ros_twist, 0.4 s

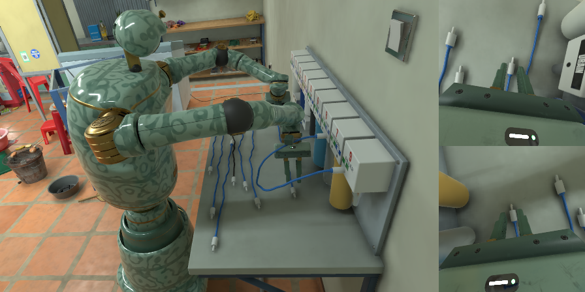R 577 -97 56, 0 -51 -86, -100 0 0, 23. L 579 426 55, -1 50 -87, 100 -1 -1, 23. Base. Camera 439 -826 664, -11 84 -53, 99 6 -11

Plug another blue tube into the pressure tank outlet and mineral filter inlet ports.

right_twist: {linear: {x: 0.002, y: 0.004, z: -0.029}, angular: {x: 0.00, y: 0.00, z: 0.00}}
right_gripper: {position: 0.023}
left_twist: {linear: {x: 0.004, y: -0.002, z: -0.028}, angular: {x: 0.00, y: 0.00, z: 0.00}}
left_gripper: {position: 0.023}
cmd_vel: {linear: {x: 0.000, y: 0.000}, angular: {z: 0.000}}
